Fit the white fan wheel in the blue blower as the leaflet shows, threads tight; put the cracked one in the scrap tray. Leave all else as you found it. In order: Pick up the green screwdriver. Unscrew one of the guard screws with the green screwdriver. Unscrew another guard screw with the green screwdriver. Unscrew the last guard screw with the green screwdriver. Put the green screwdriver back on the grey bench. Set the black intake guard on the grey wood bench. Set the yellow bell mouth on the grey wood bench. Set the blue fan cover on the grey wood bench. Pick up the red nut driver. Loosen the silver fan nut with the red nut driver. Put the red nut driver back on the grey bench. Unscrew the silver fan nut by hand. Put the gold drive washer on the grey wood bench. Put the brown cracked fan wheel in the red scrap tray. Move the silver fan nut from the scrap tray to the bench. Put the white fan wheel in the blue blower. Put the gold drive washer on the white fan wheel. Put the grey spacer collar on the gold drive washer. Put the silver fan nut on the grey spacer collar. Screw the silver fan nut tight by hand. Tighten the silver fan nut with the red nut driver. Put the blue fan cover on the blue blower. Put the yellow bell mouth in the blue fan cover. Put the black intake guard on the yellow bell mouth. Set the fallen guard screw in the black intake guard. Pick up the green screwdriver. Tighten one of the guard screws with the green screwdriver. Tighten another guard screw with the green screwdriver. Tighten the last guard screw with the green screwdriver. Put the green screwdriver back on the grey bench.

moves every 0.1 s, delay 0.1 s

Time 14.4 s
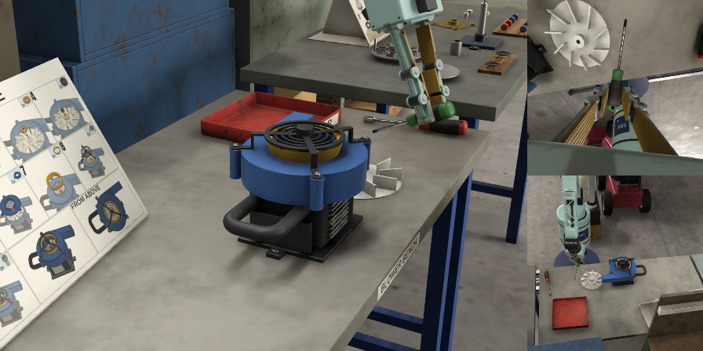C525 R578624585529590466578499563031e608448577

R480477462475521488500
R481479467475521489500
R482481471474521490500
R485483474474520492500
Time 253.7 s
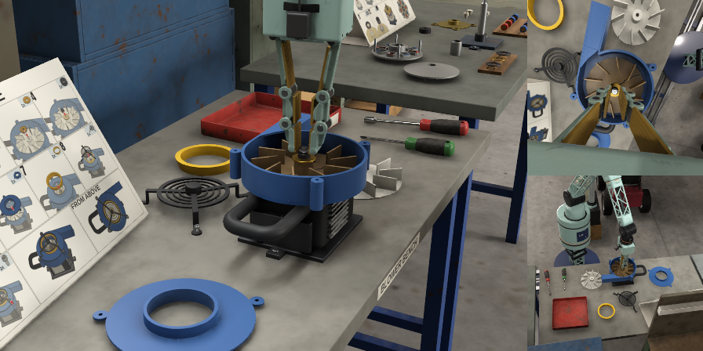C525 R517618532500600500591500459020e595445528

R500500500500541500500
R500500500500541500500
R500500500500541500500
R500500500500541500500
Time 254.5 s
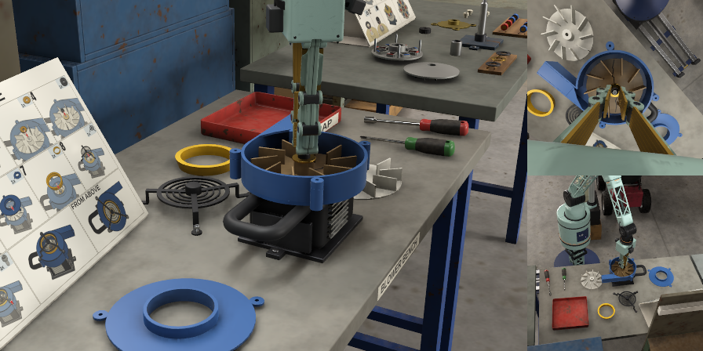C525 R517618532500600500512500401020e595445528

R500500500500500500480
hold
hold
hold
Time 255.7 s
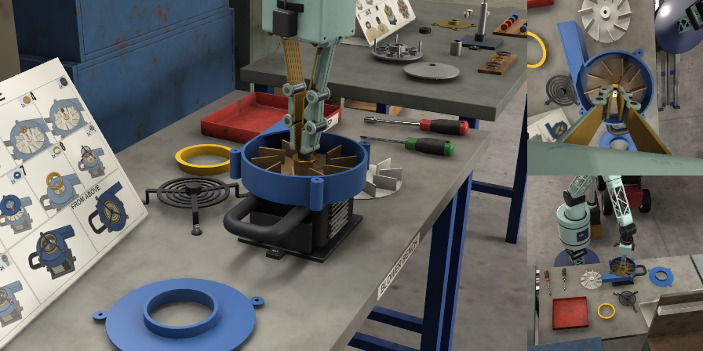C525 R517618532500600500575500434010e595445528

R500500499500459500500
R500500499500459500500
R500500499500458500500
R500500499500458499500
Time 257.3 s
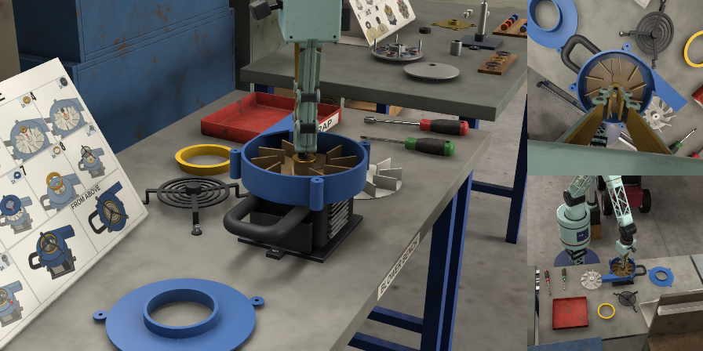C525 R517618532500600500488500599009e595445528

R500500499500459500500
R500500499500459500500
R500500499500458500500
R500500499500458500500
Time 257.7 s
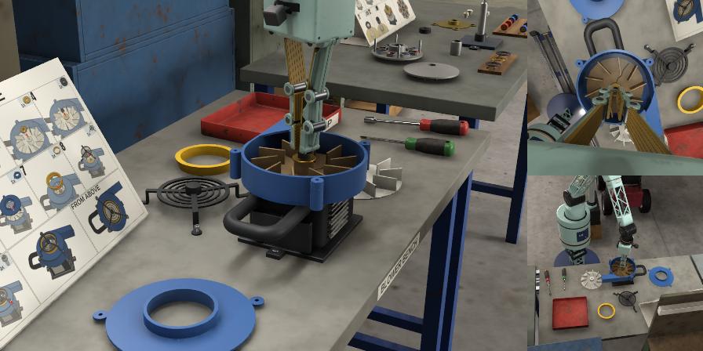C525 R517618532500600500434500575009e595445528

R500500499499459500500
R500500499499459500500
R500500499500459500500
R500500499501458500500
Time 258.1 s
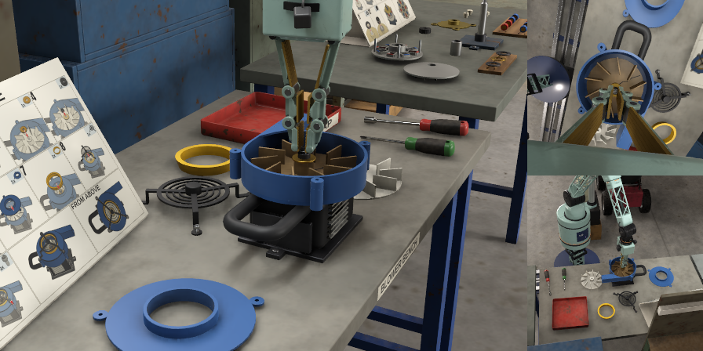C525 R517618532500600500403500525009e595445528

R500500499500458500500
R501500499499458500500
R501500499499459500500
R501500499500459500500
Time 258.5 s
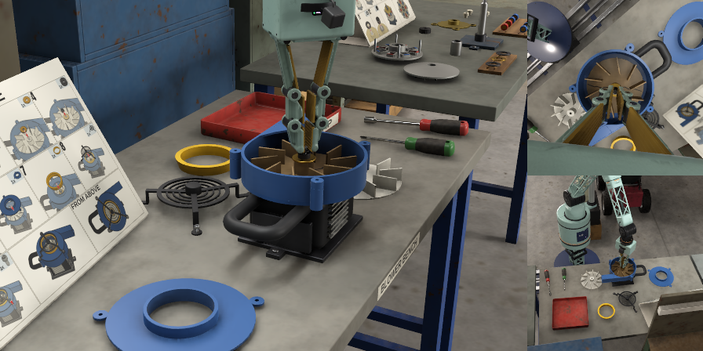C525 R517618532500600500406499465009e595445528

R501500499500459499500
R501500499500459499500
R501500499500458500500
R501500499500459500500
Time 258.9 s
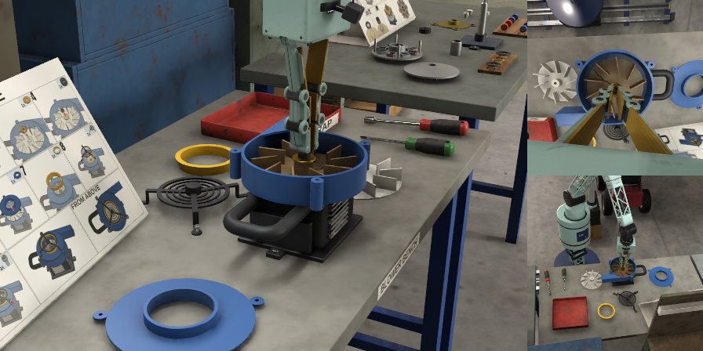C525 R516618532500600500443500418009e594445528

R501500499500468500500
R501500499500484499500
hold
hold
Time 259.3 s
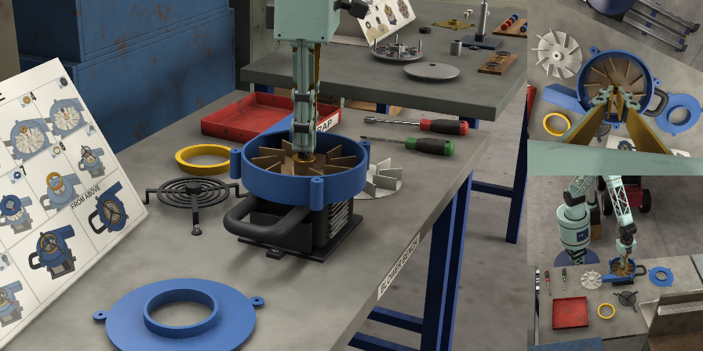C525 R516618532500600501477501403009e595445527

R500500500500500500500
hold
hold
hold
R500500500500500500511
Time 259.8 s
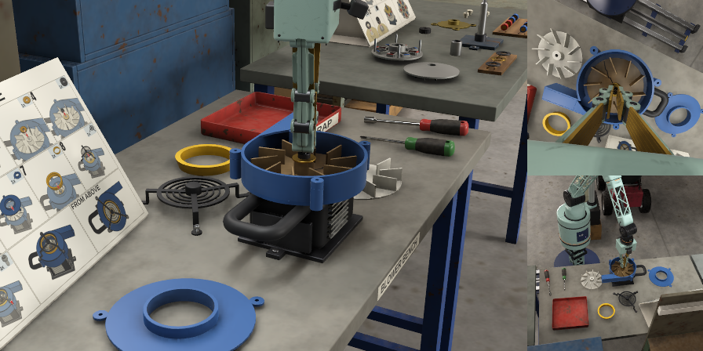C525 R516618532500600501477501403009e595445527

hold
hold
hold
R500500500500501500500
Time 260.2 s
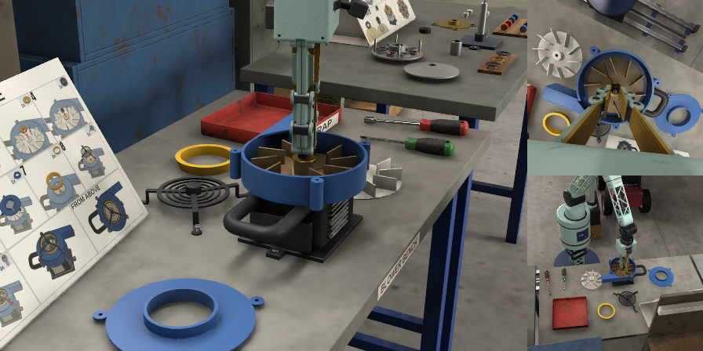C525 R516618532500600501477501403020e595445527

R500500500499514500500
R501500500499530500500
R501500500500540500500
R501500499500541500500
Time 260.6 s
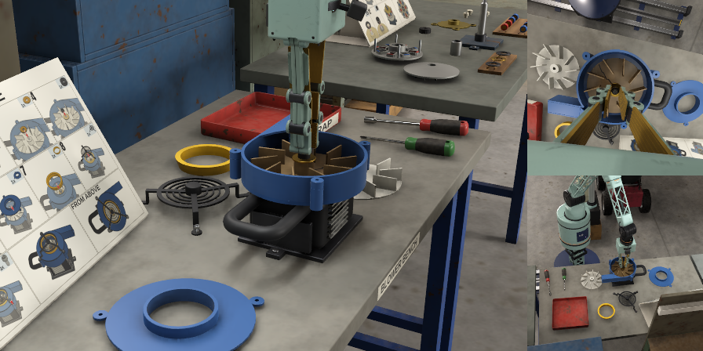C525 R517618532500600500451500413020e595445528

R500500499500541500500
R500500500500542500500
R500500500500542500500
R500500500500541500500
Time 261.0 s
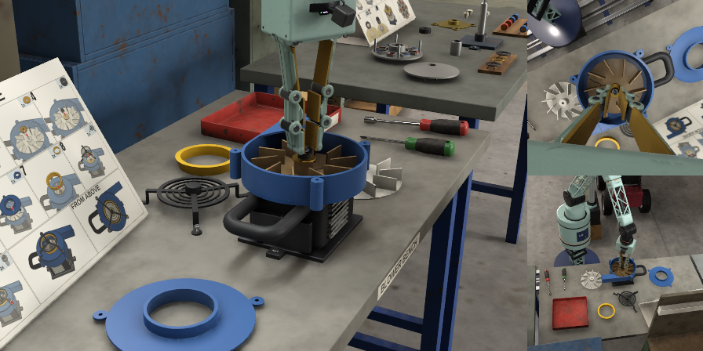C525 R517618532500600500410500457020e595445528

R500500500500541500500
R500500500500541500500
R500500500500541500500
R500500500500541500500
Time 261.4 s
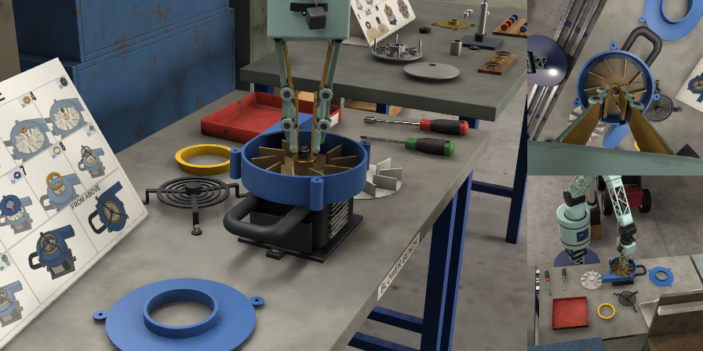C525 R517618532500600500401500515020e595445528

R500500500500541500500
R500500500500542500500
R500500500500542500500
R500500500500541500500
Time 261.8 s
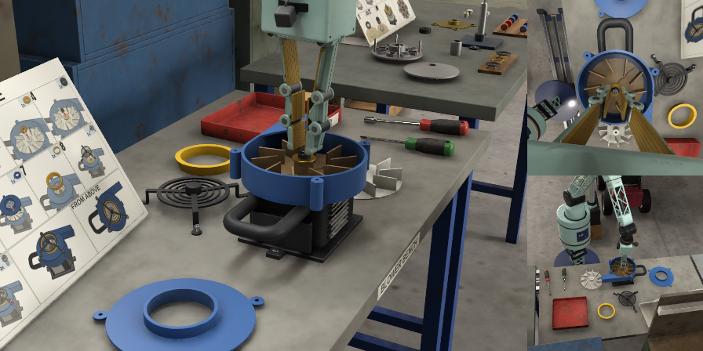C525 R517618532500600500428500569020e595445528

R500500500500541500500
R500500500500541500500
R500500500500541500500
R500500500500541500500
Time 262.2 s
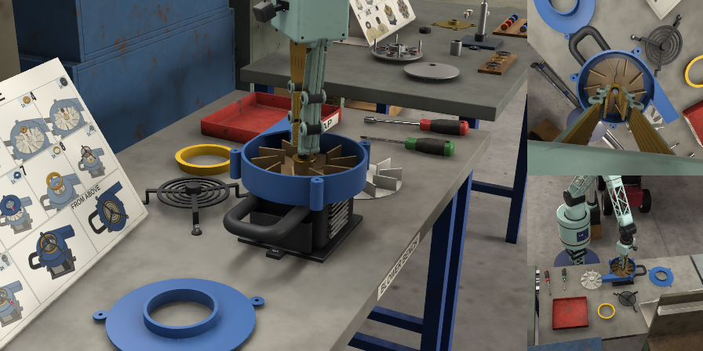C525 R517618532500600500479500598020e595445528

R500500500500542500500
R500500500500542500500
R500500500500541500500
R500500500500541500500
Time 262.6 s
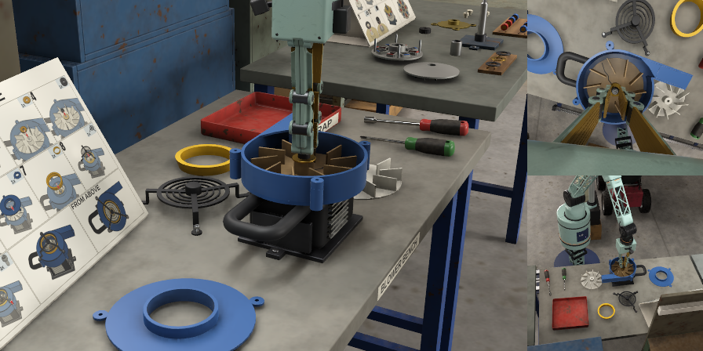C525 R517618532500600500539500592020e595445528

R500500500500541500500
R500500500500541500500
R500500500500541500500
R500500500500541500500
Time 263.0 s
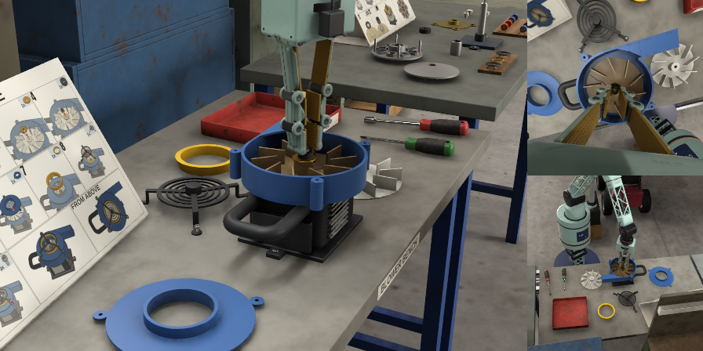C525 R517618532500600500584500554020e595445527

R500500500500542500500
R500500500500542500500
R500500500500541500500
R500500500500541500500
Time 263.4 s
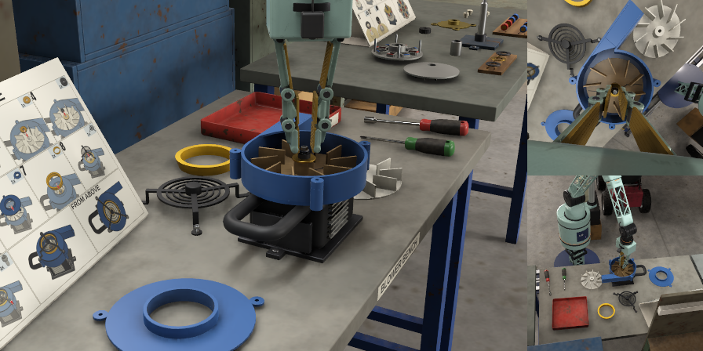C525 R517618532500600500600500497020e595445528

R500500500500541500500
R500500500500541501500
R500500500500541501500
R500499500500542500500
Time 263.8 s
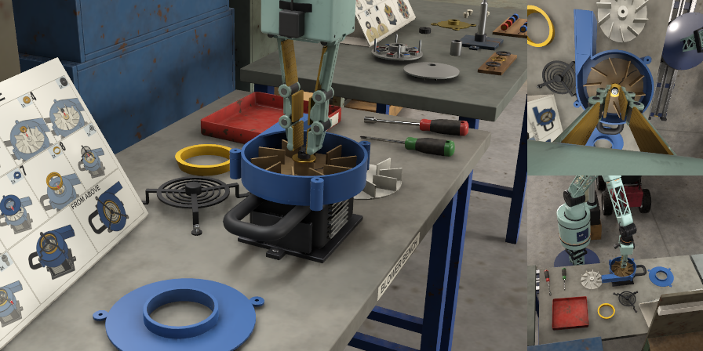C525 R517618532500600500581500441020e595445528

R500500500500542500500
R500500500500541500500
R500500500500541500500
R500500500500531500500
